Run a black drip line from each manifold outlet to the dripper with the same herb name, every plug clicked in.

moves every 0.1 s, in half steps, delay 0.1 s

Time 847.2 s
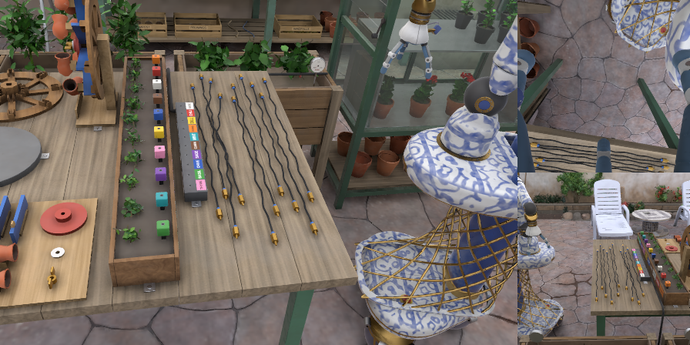C539 R633650582500600500492500400142t500418647i571541647m429541647e684558526

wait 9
R494498499503500500500
R469496498513500500500t500506500i495497500m505497500
R439492496526500498500t500512500i490494500m510494500
R412490493536500495500t500511500i490494500m510494500
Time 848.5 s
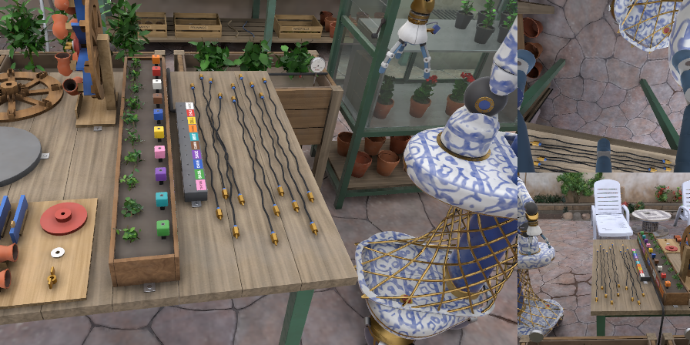C539 R631650582500600504492504400142t500420647i569540647m431540647e684558526

R398488494545500496500t500509499i491495499m509495499
R405490494540500497500t500506500i491495500m509495500
R425492494532500499500t500505500i490495500m510495500
R459494498518500501500t500506500i490494500m510494500
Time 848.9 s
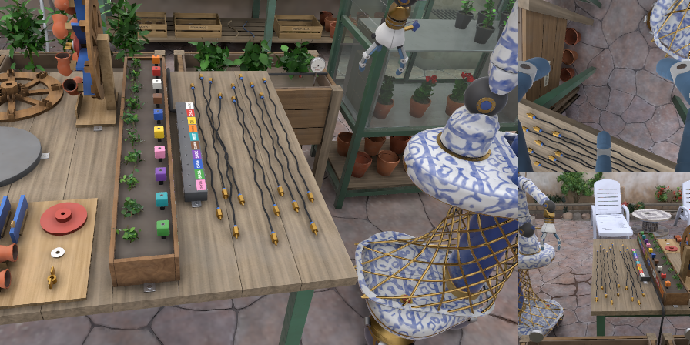C539 R611647581504594533493533406115t500434647i556532647m444532647e676558527

R487498500t500507500i490494500m510494500
Rt500508500i490494500m510494500
Rt500508500i490494498m510494498
Rt500508500i490494494m510494494
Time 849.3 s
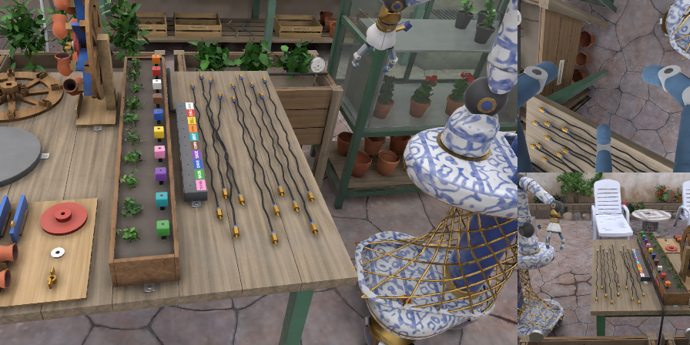C539 R606646581503591541493541409090t500442647i544525647m456525647e673558528

Rt500508500i490494490m510494490
Rt500508500i489494488m511494488
Rt500511495i490494492m510494492 B501499500
Rt500512490i491495496m509495496 B505496502
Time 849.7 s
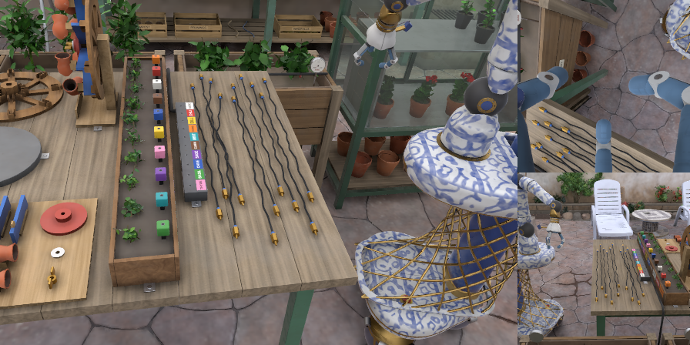C539 R606646581503591541493541409062t500452647i530517637m470517637e673558528

Rt500511488i492495499m508495499 B510492505
Rt500512491i495497499m505497499 B517487509
Rt500509495i497498499m503498499 B523482511
Rt500507498i498499500m502499500 B528478514
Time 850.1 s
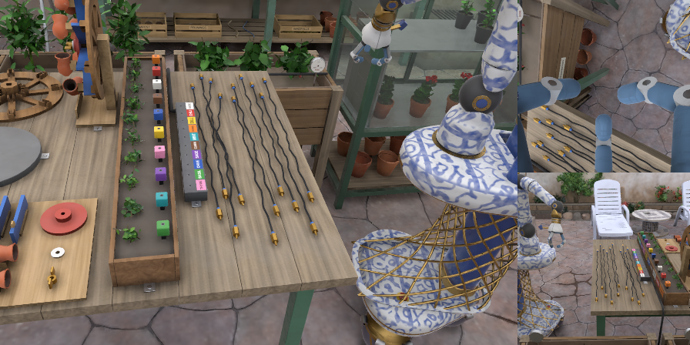C539 R601646584502591541494541409036t500468634i520511633m480511633e669558531

Rt500505499 B533475516
Rt500505500 B538472518
Rt500503500i499500499m501500499 B542468520
Rt500504498i496498497m504498497 B545466522
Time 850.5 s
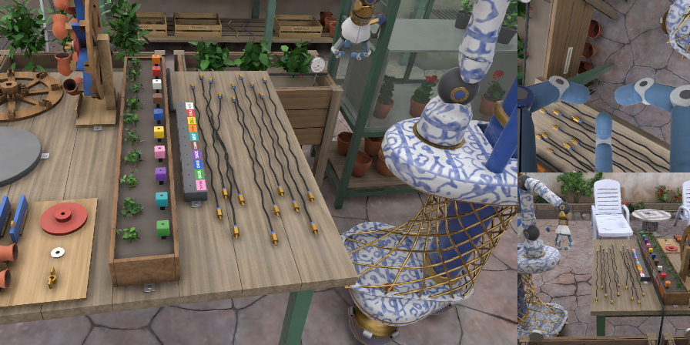C539 R585646591500591541498541409028t500476632i518510633m482510633e655558542

Rt500499500i499500500m501500500 B547465523
Rt500501501i501500501m499500501 B548464524
B549463524
B549463523
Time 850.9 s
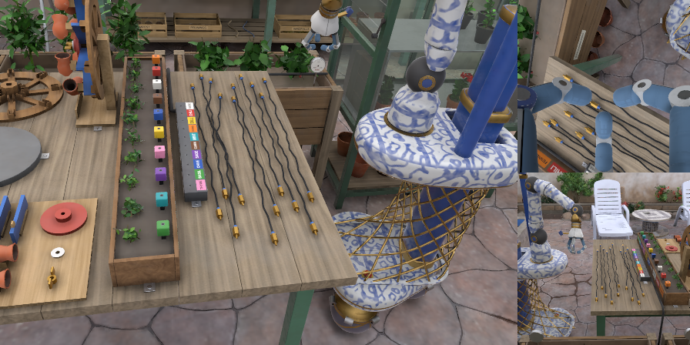C539 R561646600498591541505541409025t500478632i517510632m483510632e635558556

B548464523
B546465523
B543467521
B540469519
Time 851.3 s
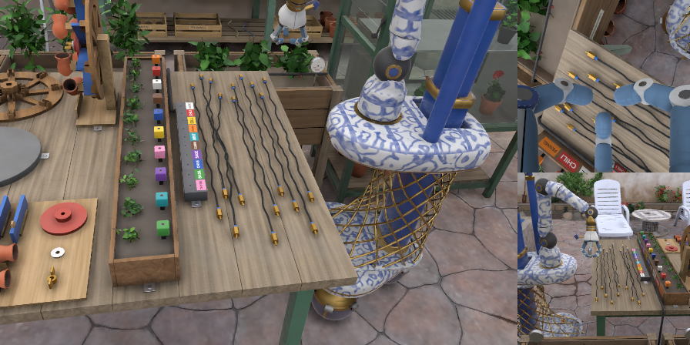C539 R535646608495591540511541409025t500479633i518510632m482510632e612558570

B536473517
B531476515
B525480513
B520484510
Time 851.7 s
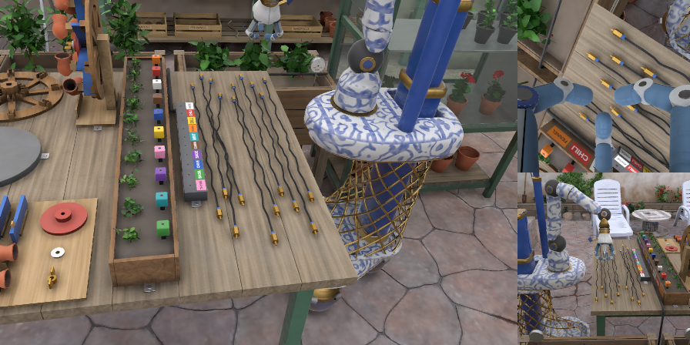C539 R516646613493591540516541410025t500479633i518510632m482510632e595558579

B514489507
B508494504
hold
hold
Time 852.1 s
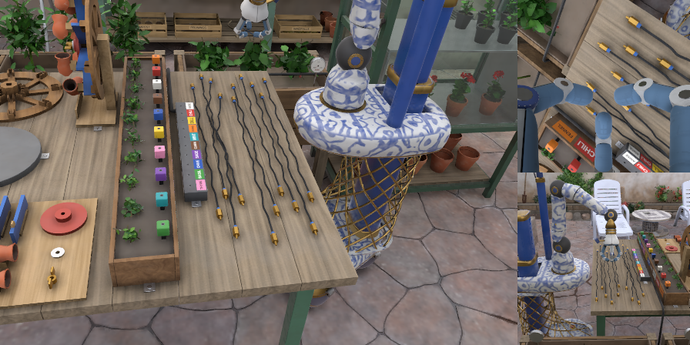C539 R507646615492591540518541411025t500479633i518510632m482510632e587558582

hold
hold
R471522494503498500500
R442546486506498501500
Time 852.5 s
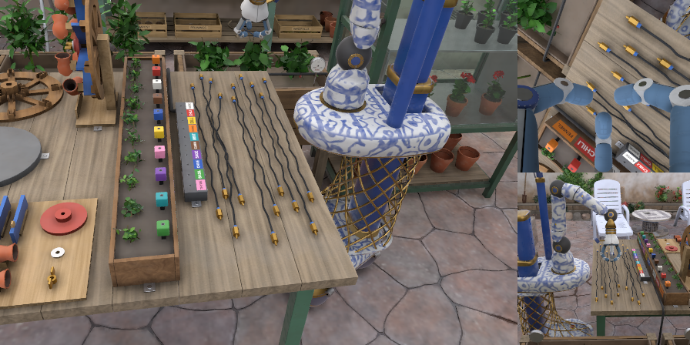C539 R508646615492591540518541411025t500479633i518510632m482510632e588558582

R420562480508498501500
R412568479510496503500
R406572478511496504500
R403574478511496504500
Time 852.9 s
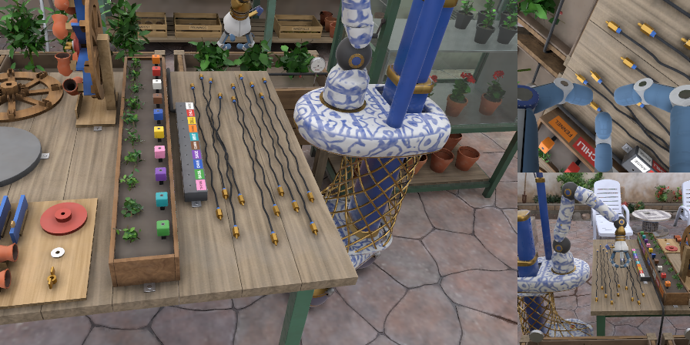C539 R492659611490589545520546413025t500479633i518510632m482510632e567561582

R405574476511496504500
R408574477511494504500
R419578486511494504500
R438578494509496506500
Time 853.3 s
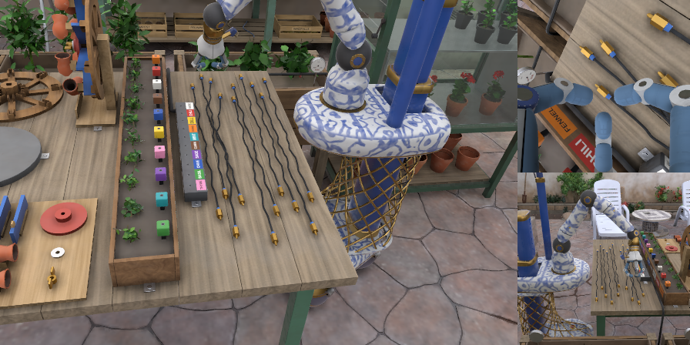C539 R471675606488585552521553418025t500479633i518510632m482510632e543572577

R464570502508496504500
R483556508
R495532506502498503500
hold
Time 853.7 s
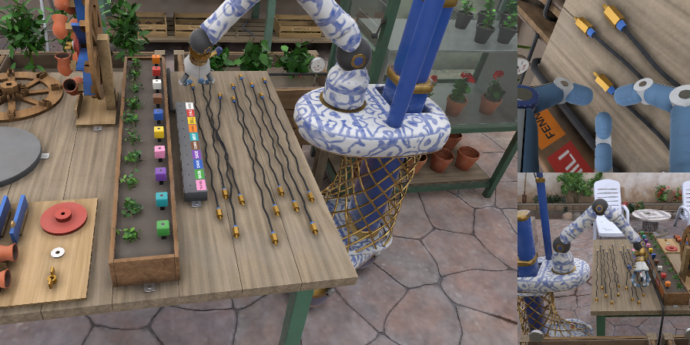C539 R462690606485581556522558422025t500479633i518510632m482510632e530583574

hold
R500498500500500500500
hold
R500500503497500500500
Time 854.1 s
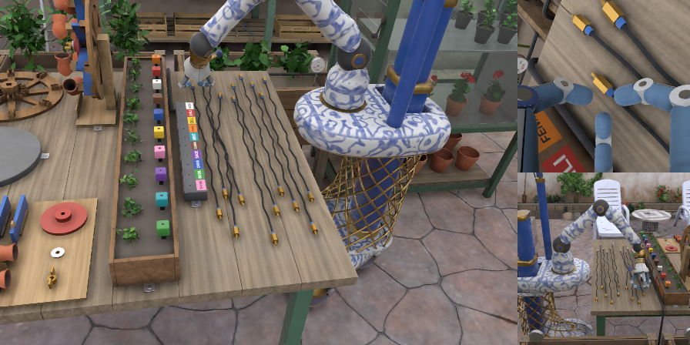C539 R462691606484581556522559422025t500479633i518510632m482510632e530584573

R495506516486504495500
R490512530474506492500
R487520530472504493500
R487524520479500496500
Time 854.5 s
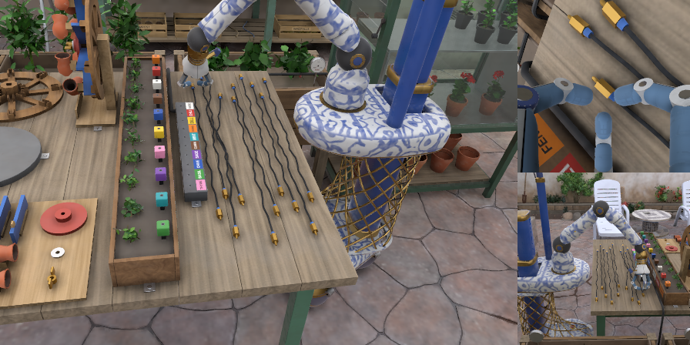C539 R461693609488587548521550416025t500479633i518510632m482510632e528584580

R470516503489488498500
R457506490498476501500
R478498484512482503500
R506494481523494508500
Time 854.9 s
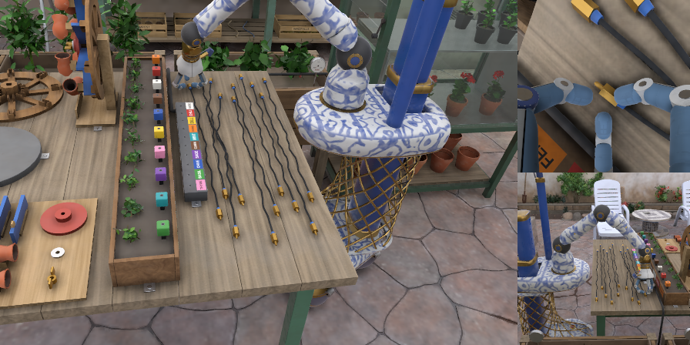C539 R454697610487591539530541414025t500479633i518510632m482510632e525588586

R517490482526498511500
R515492486522500509500
R508496494514500505500
hold
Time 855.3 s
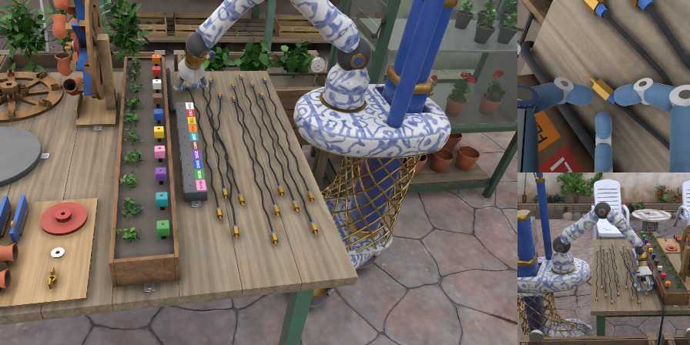C539 R456695607480582553529557423025t500479633i518510632m482510632e527587574

hold
R498506507500498500500
R496514511500496500500
R496516511500496500500
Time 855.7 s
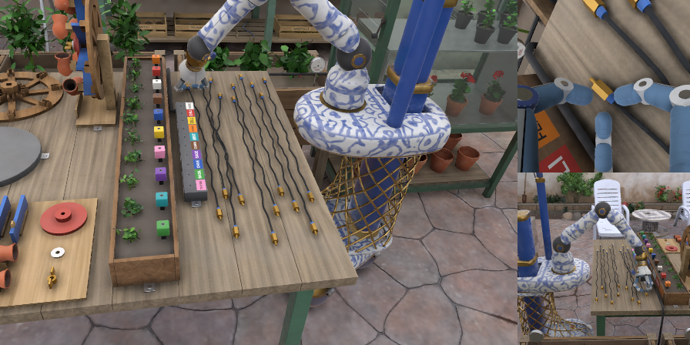C539 R456695608479581555529559425025t500479633i518510632m482510632e526587573

R498514507
R500510503
hold
Ri500501500
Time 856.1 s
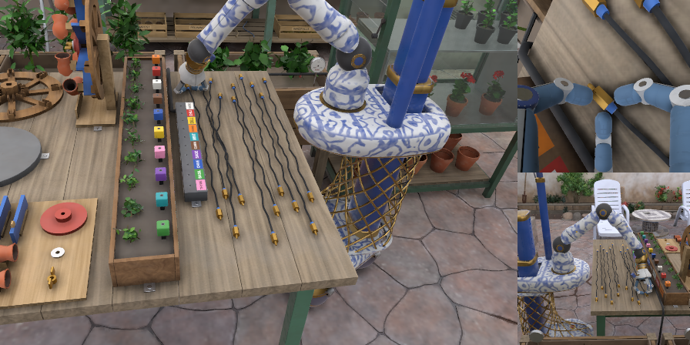C539 R455698609478581555531559425025t500479633i518510632m482510632e525589573

Rm499501500
Rt500503500i498499500m502499500
Rt500505500i496498500m504498500
Ri496498500
Rt500504500i496498500m504498500
R500498500t500504500i496498500m504498500
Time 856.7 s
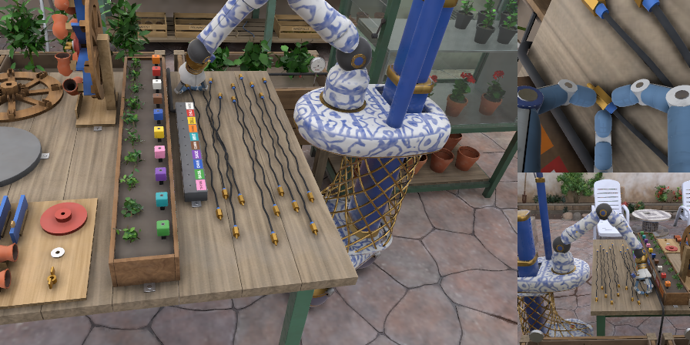C539 R455698609478581555531559425018t500484633i515508632m485508632e525589573

Rt500504500i496498500m504498500
Rt500500499i499500499m501500499
Rt500501498i496498497m504498497
Rt500502498i495497496m505497496
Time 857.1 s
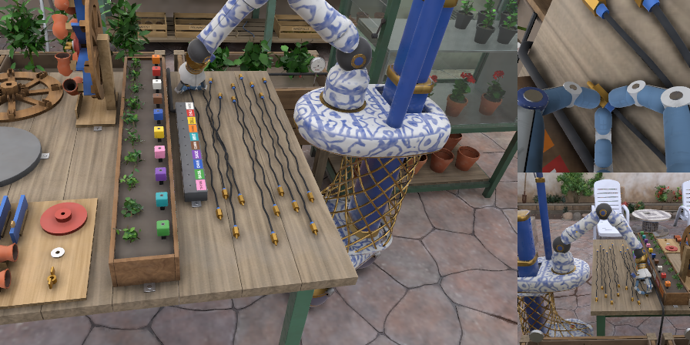C539 R455698609478581555531559425012t500487633i513507633m487507633e525589573

Rt500503498i494497496m506497496
R500502500t500504498i493497495m507497495
Rm508497495
R500502500
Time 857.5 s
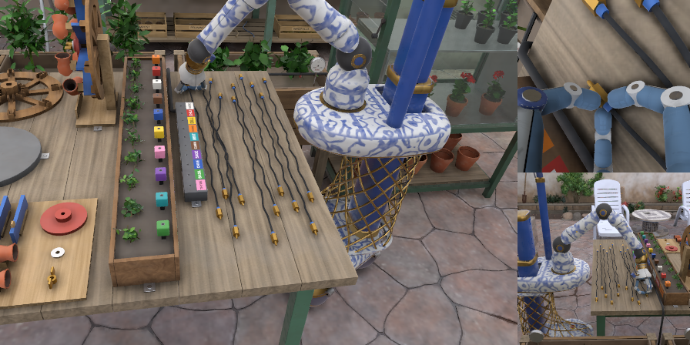C539 R455698609478581555531559425011t500488631i512506632m487506632e525589573

Rt500502500m508496495
Ri492496495
R500490503492500496500
R500480503482500493500
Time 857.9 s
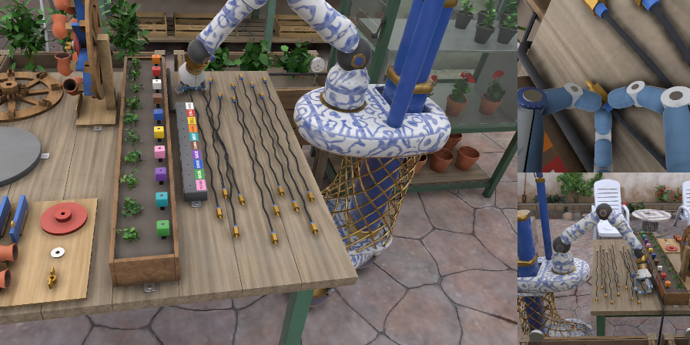C539 R455699609478581555531559425010t500489630i512507632m488506633e525589573

R499470506473500490500
R498464504468500487500
R498460504465500486500m508498494
R498458504463500488500i492497495
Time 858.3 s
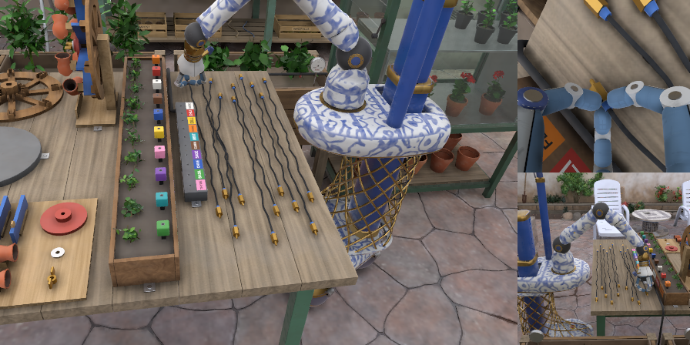C539 R456693609485591539535542416010t500489631i512506632m488506633e528585586

R499460506462500486500
R498464504465500486500
R497478502477500492500
R498492501490500497500
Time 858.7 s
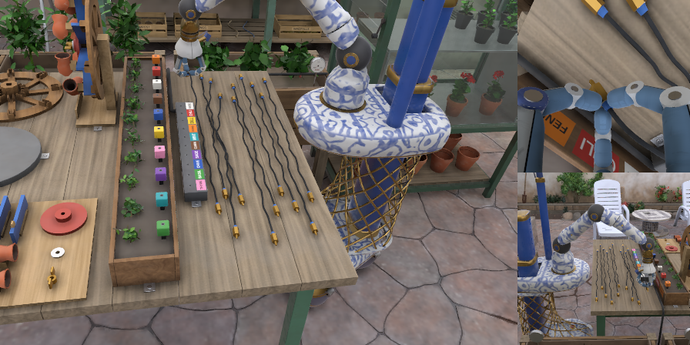C539 R456685609494599514538515409010t500489631i512506632m488506632e531585600

Rt500501500
Rm509497494
R504498495500502500500i491497494
R511494462493512500500t500502500
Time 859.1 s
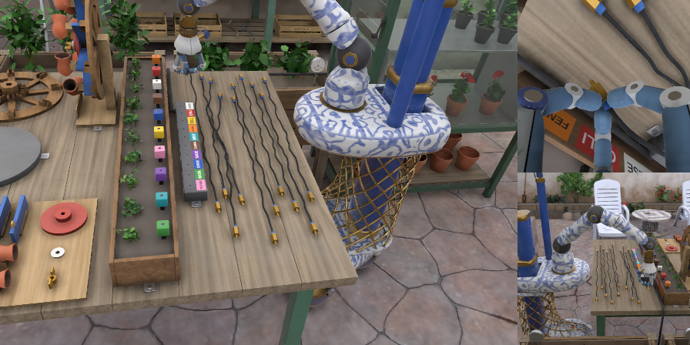C539 R455684609496599510538511408010t500489631i512506633m488506632e531585602

R519488426487524502500i491497493
R526482401484532505500t500502499
R530480390481536504500
R532480386478536504500
